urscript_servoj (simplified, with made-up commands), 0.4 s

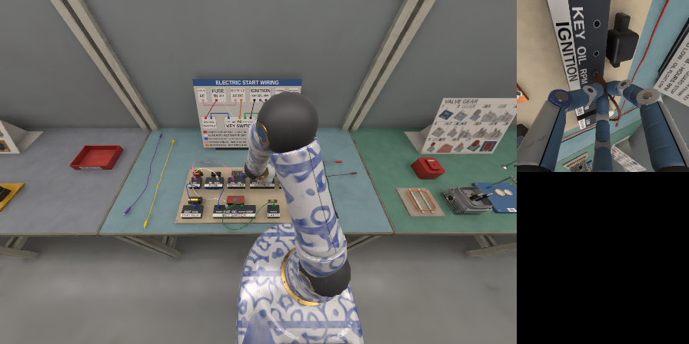R joints -32 31 -4 131 -86 24 141, 471 98 78, 45 -26 -86, 75 -42 51, 8, tips 0 -8 146, 12 7 147, -12 7 147. Torso joints 576. Base. Head 0 55. Camera 12 151 770, 57 0 -82, 0 -100 0
servoj([-0.5624, 0.5333, -0.0733, 2.2828, -1.5067, 0.4203, 2.4582])
rq_move(241)
set_thumb([0.000, -0.008, 0.146])
set_index([0.012, 0.007, 0.147])
set_middle([-0.012, 0.007, 0.147])
set_torso([0.576])
set_base([0.000, 0.000, 0.0000])
set_head([-0.0002, 0.9603])

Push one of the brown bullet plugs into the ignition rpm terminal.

servoj([-0.5587, 0.5492, -0.0837, 2.2790, -1.5516, 0.4067, 2.4883])
set_thumb([0.000, -0.008, 0.147])
set_index([0.012, 0.008, 0.147])
